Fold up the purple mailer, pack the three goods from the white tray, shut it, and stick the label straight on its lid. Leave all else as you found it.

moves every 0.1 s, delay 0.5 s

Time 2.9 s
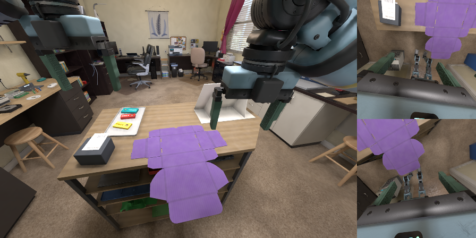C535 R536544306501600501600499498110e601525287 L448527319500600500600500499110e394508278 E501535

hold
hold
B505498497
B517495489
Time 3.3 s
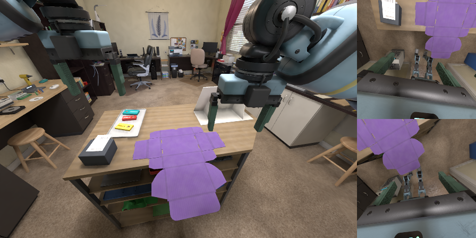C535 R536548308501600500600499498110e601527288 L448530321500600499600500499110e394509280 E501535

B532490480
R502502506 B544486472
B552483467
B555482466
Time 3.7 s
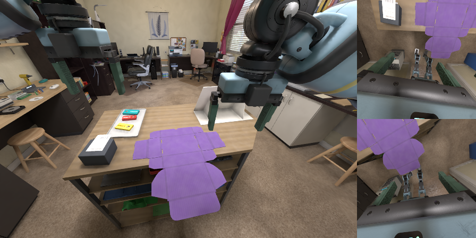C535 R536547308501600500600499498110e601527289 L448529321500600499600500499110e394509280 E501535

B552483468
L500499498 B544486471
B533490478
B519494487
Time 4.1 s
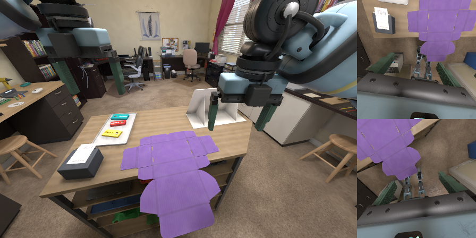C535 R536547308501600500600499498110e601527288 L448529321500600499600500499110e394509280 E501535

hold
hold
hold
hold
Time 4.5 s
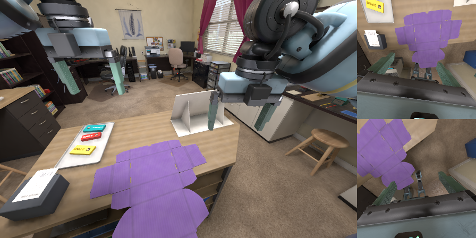C535 R536547308501600500600499498110e599527287 L448530321500600499600500499110e392509276 E501535

hold
hold
hold
hold
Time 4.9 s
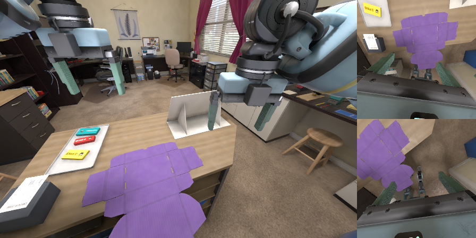C535 R536547308501600500600499498110e601527289 L448529321500600499600500499110e394509281 E501535

L500500500 E505507
E519527
E535551
R500500500 E544563
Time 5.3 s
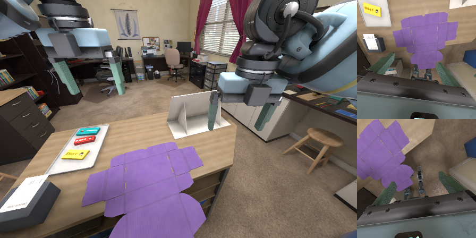C535 R536547308501600500600499498110e601527288 L448530321500600499600500499110e394509279 E501535

E537553
hold
hold
hold
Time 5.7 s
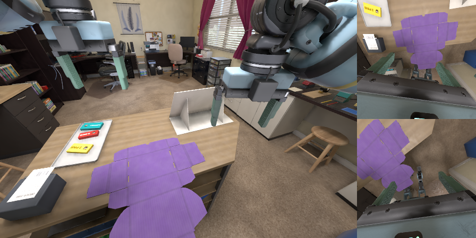C538 R539546307501600500600499494110e603526285 L452528324500600499600500495110e396508284 E503538

hold
hold
hold
R495502499499501502500 L500502501500498500500
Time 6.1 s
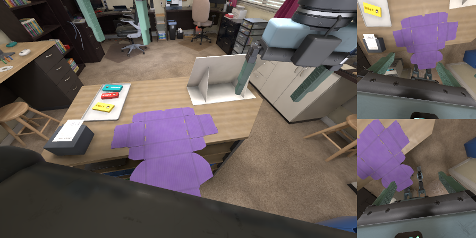C550 R550542304501600500598499480110e610521272 L467524333500600499598500481110e405504302 E512550

R472513494494506514500e502499498 L500515504500489500500e495499497
R447524489487512526497e504505498 L499530509499479501500e492498495
R438525484481517530500e503521503 L498536512499474501500e492504498
R439521480476520531500e503535506 L499537512500473500494e494507502
R444515477472522529500 L499538512500473500500
R449508477469523527497 L499536511500473500500
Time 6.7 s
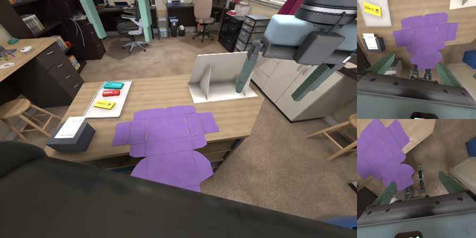C551 R546544302493600497597506476110e611521271 L467526334500600499599500487110e405503302 E512551

R455502479465524525500 L499536511499473500500
R460498483461524523500e507540493 L499537511499473501500
R465495489458525521500 L499537512500473501500
R471492497456525519496 L499536512500474501496
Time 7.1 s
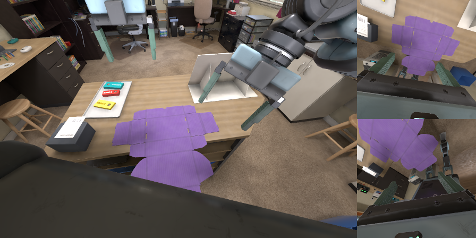C551 R523553296454586478580530449107e612529273 L467540338499600498598501521104e403505302 E512551

R476492505453525517500 L499537511500473500500e500511504
R481494513452524516500 L500537511500473500500
R486497521452524515500 L499536511500474500500
R491502527451524514497 L499536512499474501500
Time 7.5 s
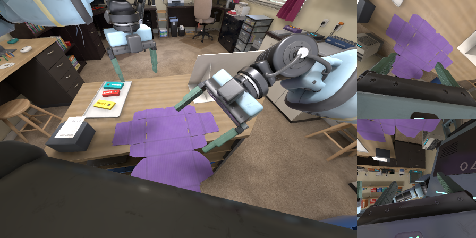C551 R504554287419548465546515412104e614546272 L466556343499600497581503558104e402511304 E512551

R495509534449523513500 L499536512499475501500
R499516540450523512500 L500534511500478500500
R502523543451524512500 L500531510500482500500e504510504
R505530545451524511497 L499529509500486500500
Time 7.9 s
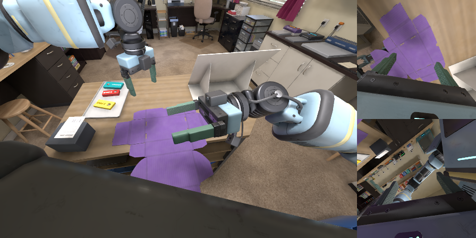C551 R494551292401502486512451414100e616564266 L466574348500600496548504588100e402517307 E512551

R508537546451525511500 L500528509500488500500
R510542545453525511500 L500528509500488500500
R511547544455526511500e482522503 L499528509500488501500
R512547541456528511497 L499528509500488500500
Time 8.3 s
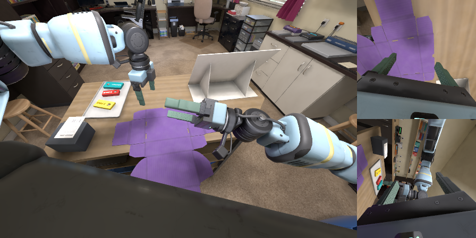C551 R493557308404488526503405467097e615571263 L465589353500600495517505598100e405523309 E512551

R513548537457529510500 L499528509500488500500
R511544531462527509500 L500526508501489500500
R507527518477517505500 L500517505501494500500
R503510506491507502500 L500506502500498500500
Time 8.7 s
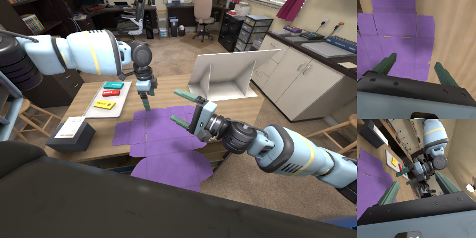C551 R497574327422505563520407532094e610578264 L465601357500600494498506600100e407529312 E512551

hold
hold
hold
hold
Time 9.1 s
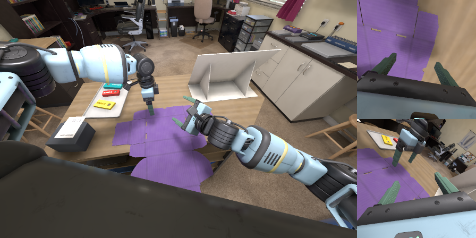C551 R501591339445532577547436561091e602584266 L465611359501600495484505599100e409533313 E512551

R499499501
hold
hold
hold
R503517509485513504500e485504507
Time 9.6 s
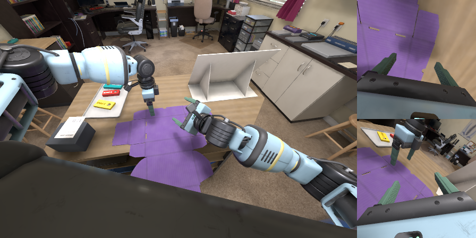C551 R501592340447535577549438561091e600585267 L465611360501600494484506598100e410534313 E512551

R506533516469526508500 Le501496500
R503537513463531508500
R500533506462532507500
R495526496463532506500
R490521486463532504500
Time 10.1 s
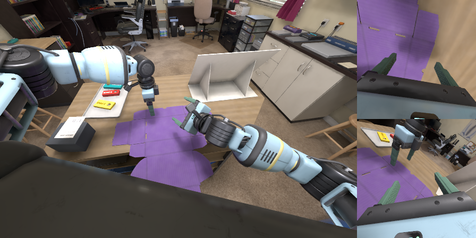C551 R501592340447534577549438561091e600585267 L465611360501600495484506598100e410534313 E512551

R483517476463530502500
R480516472466526500500 L500503500
R486520480478515499500e468497503 L500516500
R495526492492506499500e490503497 L500529500
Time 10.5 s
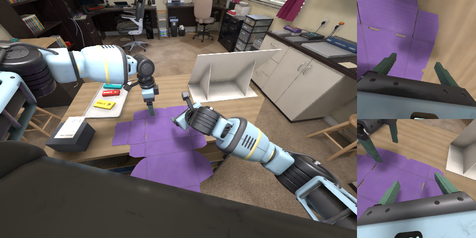C551 R503607345476571566583480552091e578589275 L465611360501600495484505598100e410533313 E512551

R501524500 L500528500
R501519501 L500519500
R500514500 L499513500
R499513500 L499510500
